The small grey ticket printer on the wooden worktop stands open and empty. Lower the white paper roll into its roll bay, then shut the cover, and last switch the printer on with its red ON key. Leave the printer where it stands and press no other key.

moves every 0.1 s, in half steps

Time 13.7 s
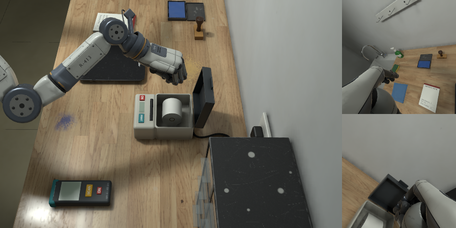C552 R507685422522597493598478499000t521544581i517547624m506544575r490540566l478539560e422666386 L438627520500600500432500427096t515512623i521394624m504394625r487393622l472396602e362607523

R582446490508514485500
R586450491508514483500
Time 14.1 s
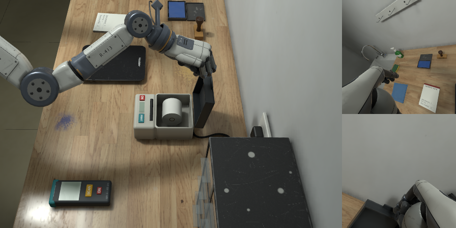C552 R526675421532595495594467487000t521544581i517547624m506544575r490540566l478539560e431660394 L438627520500600500432500427096t515512623i521394624m504394625r487393622l472396602e362607523

R569524501499508486500
R544544502499504489500
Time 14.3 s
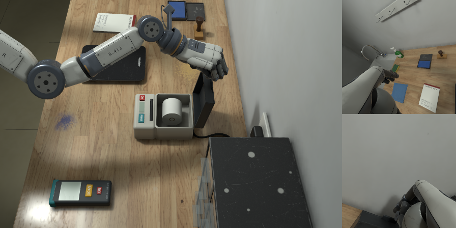C552 R535679421537592493591462484000t521544581i517547624m506544575r490540566l478539560e434659398 L438627520500600500432500427096t515512623i521394624m504394625r487393622l472396602e362607523

R506548503498502493500
R470538500
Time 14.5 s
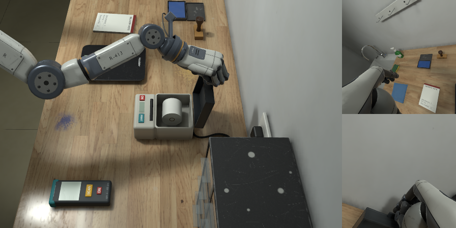C552 R534684421539592493590460484000t521544581i517547624m506544575r490540566l478539560e433660399 L438627520500600500432500427096t515512623i521394624m504394625r487393622l472396602e362607523

R446514500500500500500
R431496499
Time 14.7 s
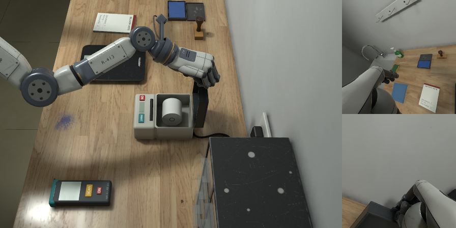C552 R528684420539592493590460484000t521544581i517547624m506544575r490540566l478539560e429664396 L438627520500600500432500427096t515512623i521394624m504394625r487393622l472396602e362607523

R426494498500500503500
R426504498502500504500e458520463
